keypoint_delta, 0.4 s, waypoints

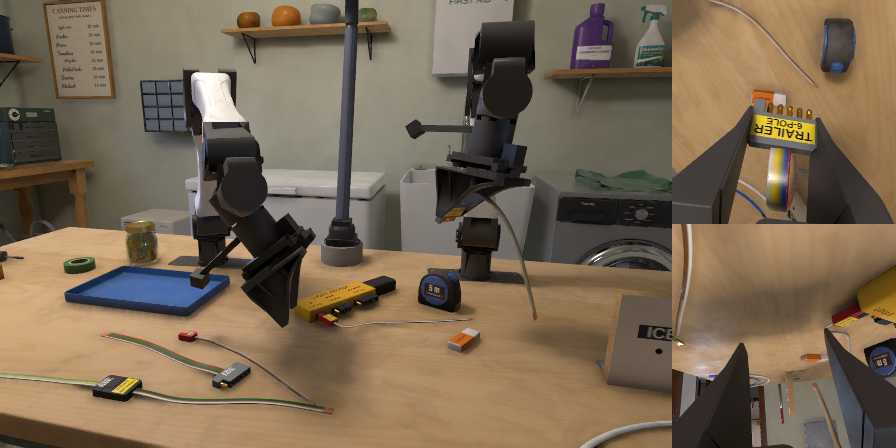R -75 278 596, 61 79 -8, 10 2 99, 62. L 181 139 668, -14 99 -1, 77 11 63, 48. Camera 333, 0 24 97, 100 0 0

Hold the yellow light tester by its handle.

R583483552518508564448507555 L500500500492500493507502505
